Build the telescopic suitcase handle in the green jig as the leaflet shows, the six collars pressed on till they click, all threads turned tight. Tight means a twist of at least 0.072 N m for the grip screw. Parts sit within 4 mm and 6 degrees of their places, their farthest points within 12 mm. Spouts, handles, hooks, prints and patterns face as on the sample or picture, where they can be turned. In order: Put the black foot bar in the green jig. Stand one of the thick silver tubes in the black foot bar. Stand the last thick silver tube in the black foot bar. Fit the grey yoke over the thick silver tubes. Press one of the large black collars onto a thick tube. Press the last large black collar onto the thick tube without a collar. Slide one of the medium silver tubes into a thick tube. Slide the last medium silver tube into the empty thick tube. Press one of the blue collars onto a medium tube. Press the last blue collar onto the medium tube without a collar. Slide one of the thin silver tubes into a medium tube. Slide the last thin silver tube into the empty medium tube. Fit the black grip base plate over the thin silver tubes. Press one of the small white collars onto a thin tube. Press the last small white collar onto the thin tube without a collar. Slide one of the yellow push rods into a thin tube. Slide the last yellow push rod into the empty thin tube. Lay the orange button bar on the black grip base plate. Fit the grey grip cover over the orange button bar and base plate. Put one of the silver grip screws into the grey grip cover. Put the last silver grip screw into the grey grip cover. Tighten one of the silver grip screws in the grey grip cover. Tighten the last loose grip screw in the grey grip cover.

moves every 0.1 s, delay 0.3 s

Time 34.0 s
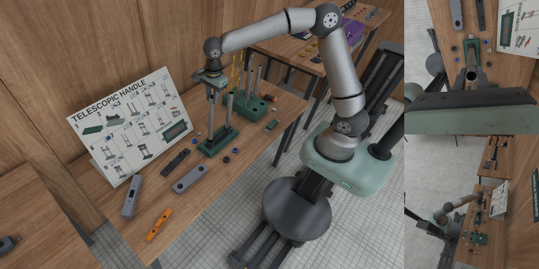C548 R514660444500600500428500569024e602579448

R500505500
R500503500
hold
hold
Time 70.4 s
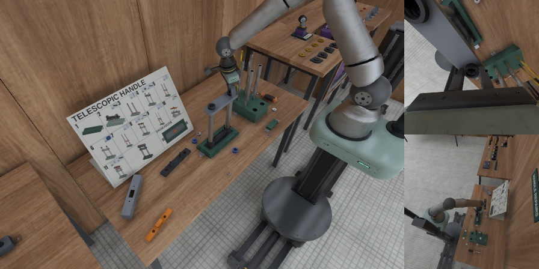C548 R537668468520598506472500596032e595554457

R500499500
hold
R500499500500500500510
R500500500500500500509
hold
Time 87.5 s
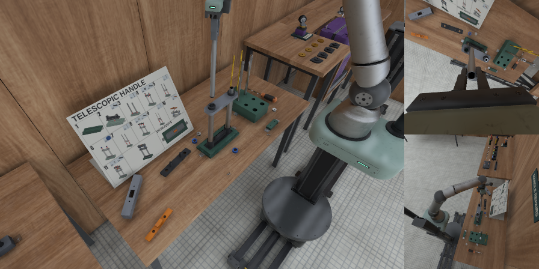C548 R514595447500600500524500597019e604540439

hold
hold
hold
R500500500
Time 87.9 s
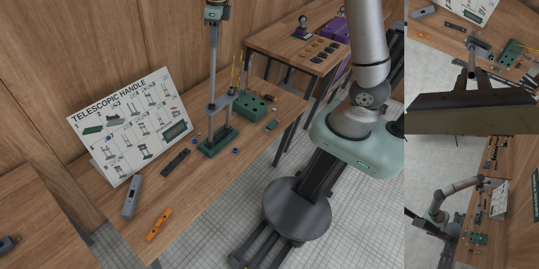C548 R514598444500600500524500597019e605540438

R500501500
R500505500
R500509500
R500509500
R500507500e500501504
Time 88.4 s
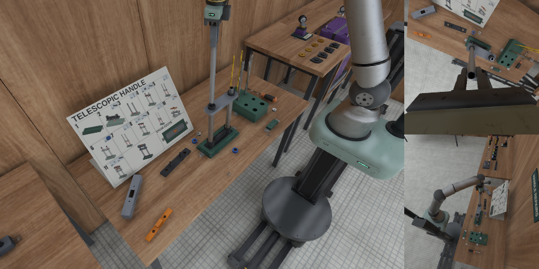C548 R514598444500600500524500597019e604540438

R500507500
R500507500
R500504499
hold
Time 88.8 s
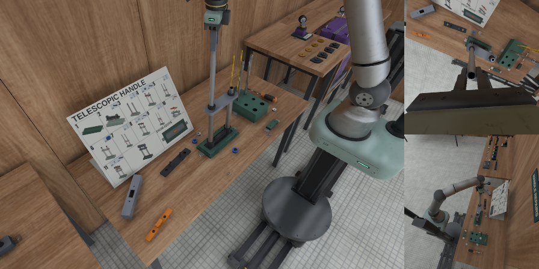C548 R514602444500600500524500597019e604540439

hold
R500511500
R500524500
R500535501
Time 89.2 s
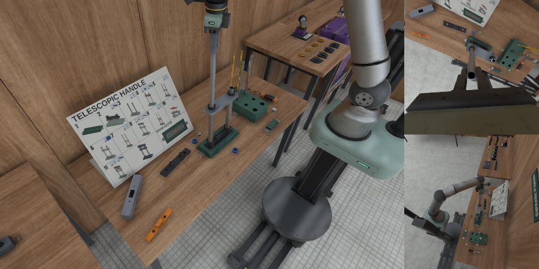C548 R514604444500600500524500597019e604540439

R500541500
R500544500
R500544500e491508509
R500543500e490509511
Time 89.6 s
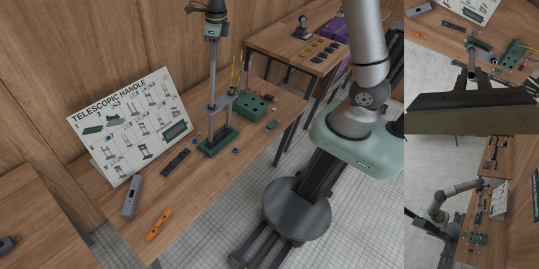C548 R514613444500600500524500597019e604541440

R501544500
R500544500
R500543500
R500542500
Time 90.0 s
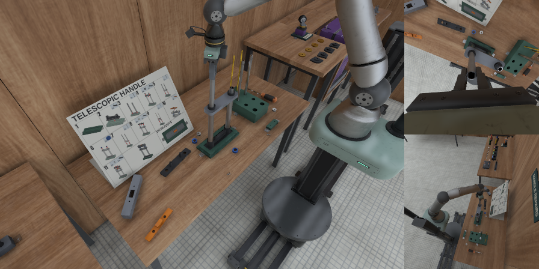C548 R514632444500600500524500597019e600544444

R501540500
R500531500e488512507
R500522500e491510507
R500516500
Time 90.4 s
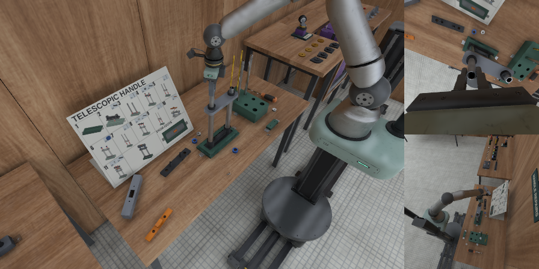C548 R514652444500600500524500597019e593549446

R500514500
R500508500
hold
hold
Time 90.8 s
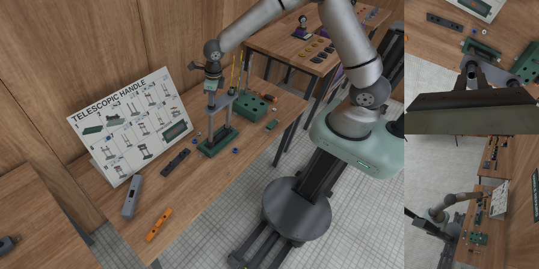C548 R514663444500600500524500597019e589554449

R500500500500500500510
R500500500500500500509
hold
hold
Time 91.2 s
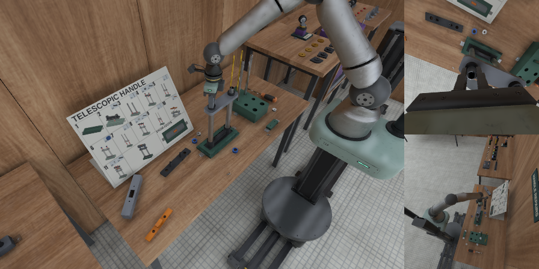C548 R514665444500600500524500597019e588554449

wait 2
R500493500
R500484500
R500477500
R500474500
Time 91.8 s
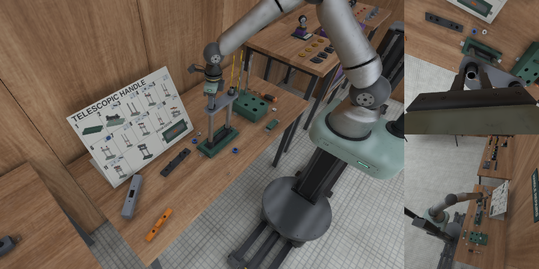C548 R514665444500600500524500597028e588554449

R500477500
R500483500
R500491500
hold
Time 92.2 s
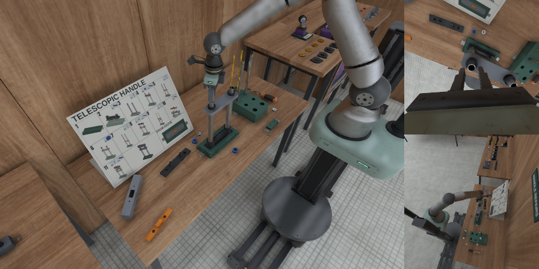C548 R514655444499600500524500597028e592551447

hold
hold
R500492500
R500485500
R500482500
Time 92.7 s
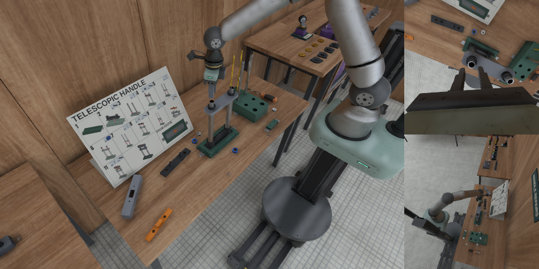C548 R514651444500600500524500597028e594549446

R500485500e505497500
R500491500e503499502
hold
hold
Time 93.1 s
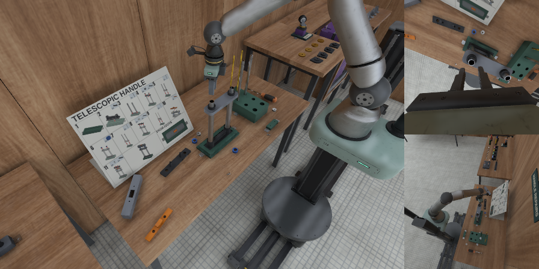C548 R514646444500600500524500597028e596547445

hold
B503500500
B512500500
B525500500
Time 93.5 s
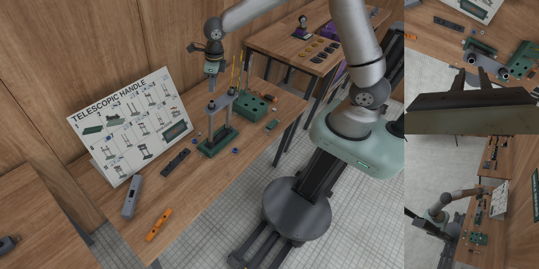C548 R514644444500600500524500597028e596547446

B538500500
B549500501
B556500501
B560500500
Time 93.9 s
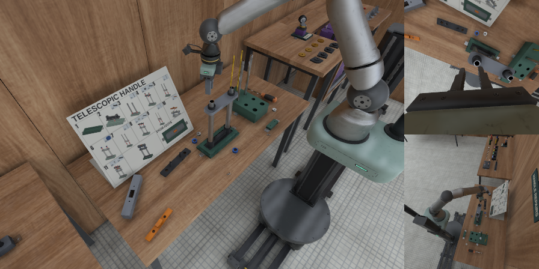C548 R509644439500600500524500597028e593547442

B562499500
B561499501
B556500501
B548500500
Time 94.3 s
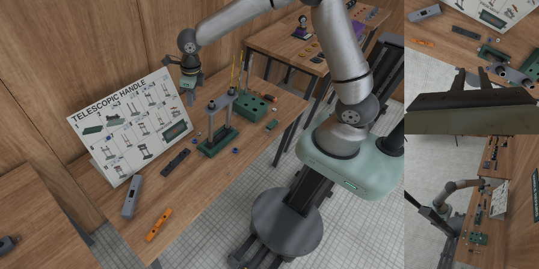C548 R489644418500600500524500597028e572547420

B539500500
B527500500
B514500500
R501499501500500500500 B504500499
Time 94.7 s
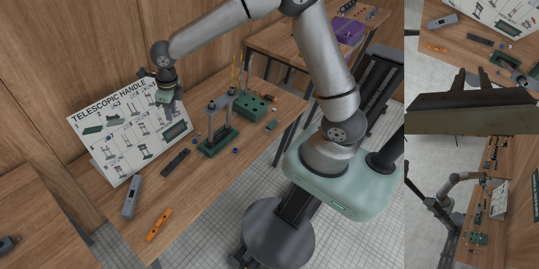C548 R475644403500600500524500597028e559547407

B499500494
R500500500 B499500487
B500500480
B500500474
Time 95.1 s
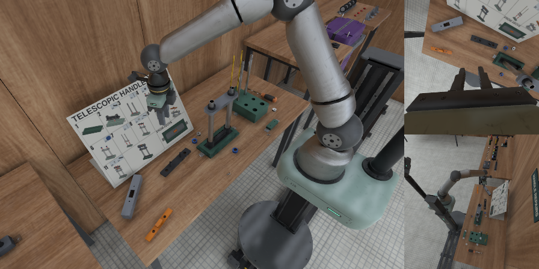C548 R472644399500600500524500597028e554547401

B500500467
B501500461
B501500455
B500500449
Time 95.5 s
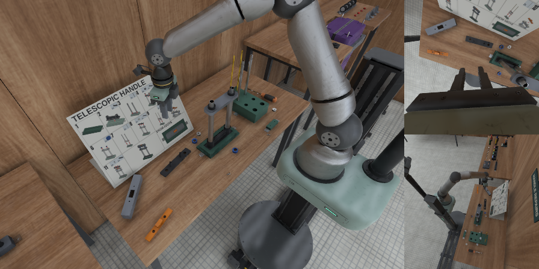C548 R474644409500600500531500595028e556547404

B500500444
B500500439
B500500435
B500500431
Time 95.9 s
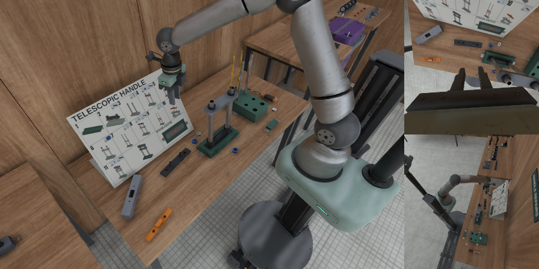C548 R480644428500600500544500590028e560547411

B500500427
B500500424
B500500421
B500500419
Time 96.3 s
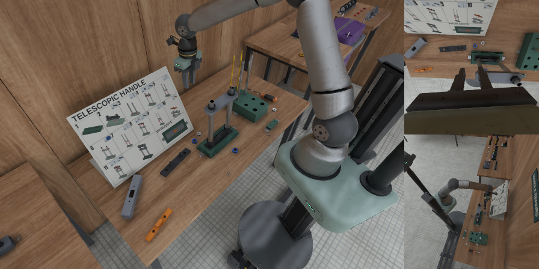C548 R493644453500600500561500579028e568547420

B500500417
B500500417
B500500416
B500500416
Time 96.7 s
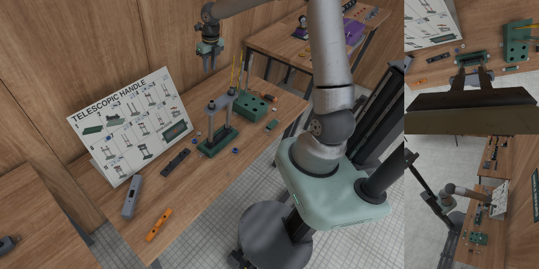C548 R515644479500600500579500562028e579547429

B500500417
B500500418
B500500420
B500500423
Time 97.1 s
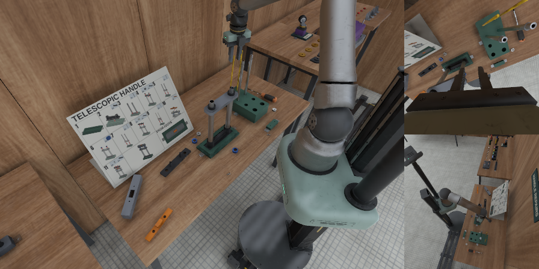C548 R548644501500600500593500537028e597547435

B500500426
B500500429
B500500432
B500500436
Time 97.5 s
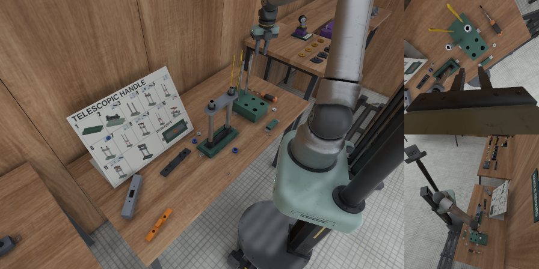C548 R576644511500600500599500516028e608547436

B500500441
B500500446
B500500452
B500500458
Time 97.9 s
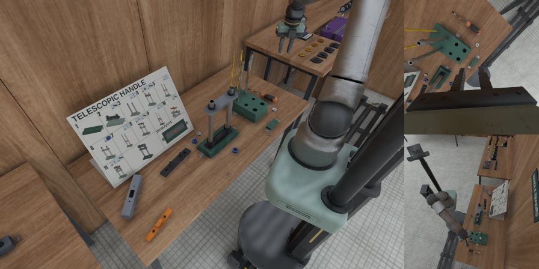C548 R604644515500600500600500496028e621547435

B500500464
B500500470
B500500476
B500500483
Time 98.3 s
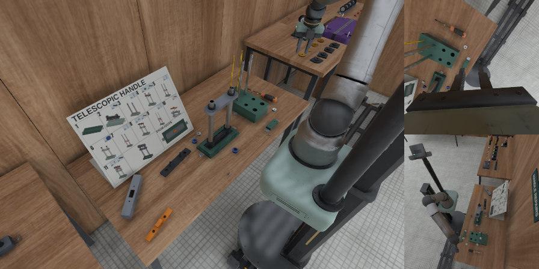C548 R623644514500600500598500482028e630547433

B500500490
hold
hold
R498501500500500500520
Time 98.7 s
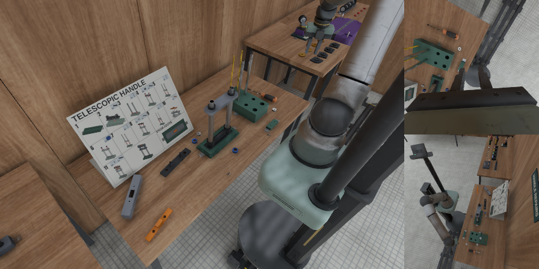C548 R633644513500600500597500475028e634547431

R490504497499499500500
R480509494499498500500
R468515490498497500500
R460519488497496500500
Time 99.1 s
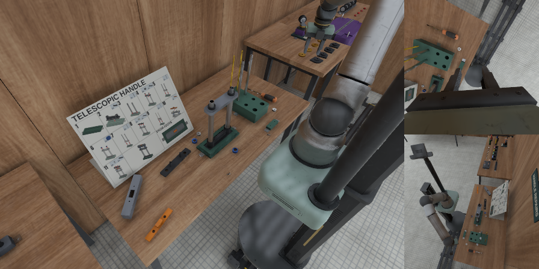C548 R631644513500600500597500476048e633547431

R455521487497496500500
R453521486497496500500e488503511
R453521485497496500500
R454521486497496500500
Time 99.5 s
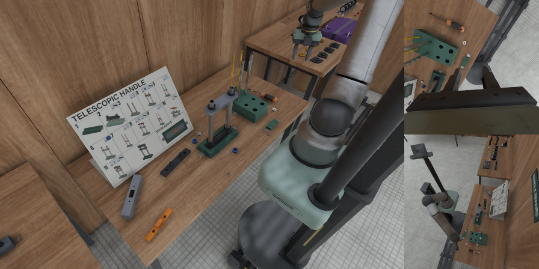C548 R617651508500600496598499480048e630547433

R453522486496495500500
R453522486496495501500
R454521487497496501500
R453521486497496500500e483512518
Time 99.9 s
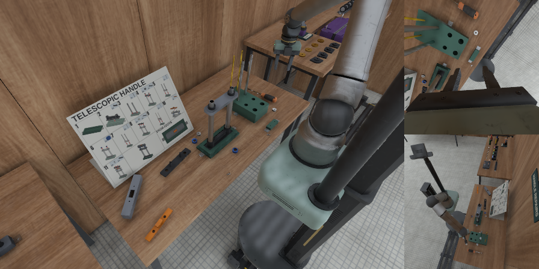C548 R597660502501600492599498487048e623548438

R453522486497495500500
R454522486497495500500
R453521486497496501500
R453521486497496501500
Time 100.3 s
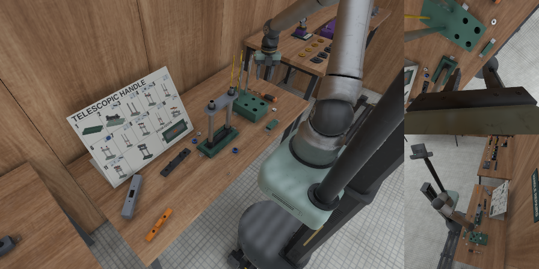C548 R576670496501599487600498494048e615552446

R454521486497496500500
R453521486497496500500e473521518
R453521486497496500500
R454521487497495500500
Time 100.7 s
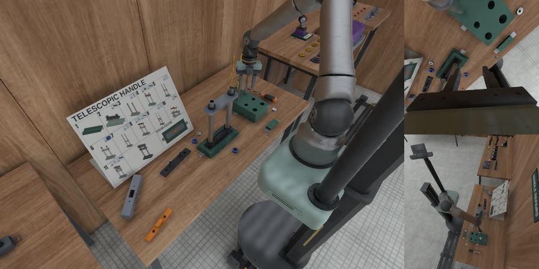C548 R553681489502598482600498501048e601561456

R453521486497495501500
R453522486497496501500
R454521487497496500500e468529510
R453521486497496500500
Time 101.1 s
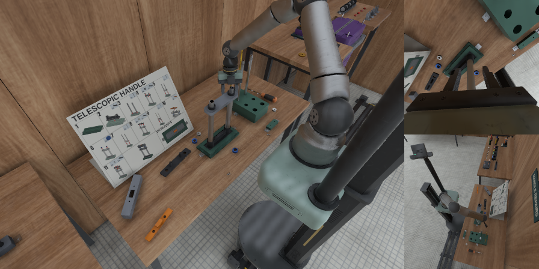C548 R535689483504597477600498508048e591569461

R454521486497496501500
R454521486497495501500
R453522486497495500500
R455522485497496500500
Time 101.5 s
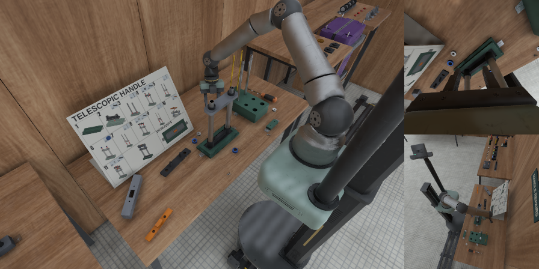C548 R514698477505596473599498514048e576581465

R465525477497496500500e472532497
R479528469496495500500
R496528463496495500500
R508526463498496500500
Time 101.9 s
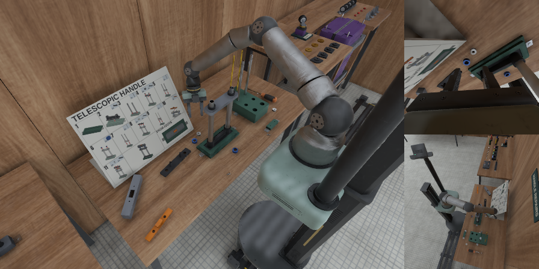C548 R495708470507595469598499521048e559596464

R510523474499497500500
R506519486
R502511495499500500500
R501504499
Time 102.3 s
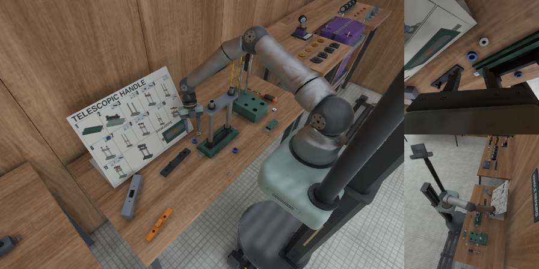C548 R494720455510593465596500527048e553604463

hold
hold
hold
hold
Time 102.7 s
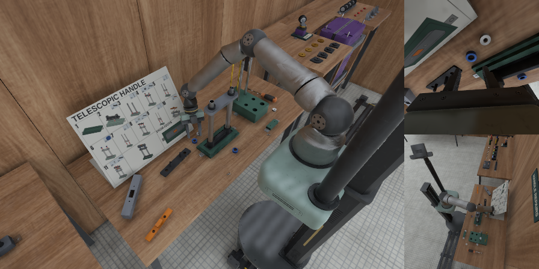C548 R495724453511593464596500528048e552607463

R500507500
R500515500
R500519499
R501519499
R500517500
R500514500
